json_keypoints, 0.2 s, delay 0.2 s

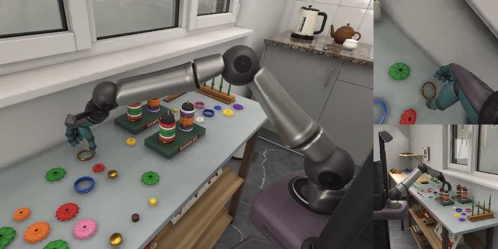R 558 512 43, 0 0 -100, 87 49 1, 64, tips 15 7 125, 21 86 125, 4 86 126, -12 87 121, -28 88 109. Base. Camera -120 596 536, 69 -49 -53, -54 -84 8
{"arm": {"points": [557.4, 511.7, 163.1, 521.4, 491.4, 42.8, 594.6, 533.0, 43.3], "thumb": [14.9, 6.9, 124.6], "index": [21.0, 85.8, 125.4], "middle": [3.7, 86.3, 125.7], "ring": [-12.3, 86.5, 121.5], "little": [-27.9, 88.5, 109.5]}, "base": [0.0, 0.0, 0.000]}

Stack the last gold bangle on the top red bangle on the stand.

{"arm": {"points": [557.2, 511.7, 129.7, 527.8, 495.3, 9.5, 587.7, 529.3, 9.9], "thumb": [14.9, 16.9, 124.6], "index": [21.0, 80.8, 125.4], "middle": [3.7, 81.3, 125.7], "ring": [-12.3, 81.5, 121.5], "little": [-27.9, 78.5, 109.5]}}
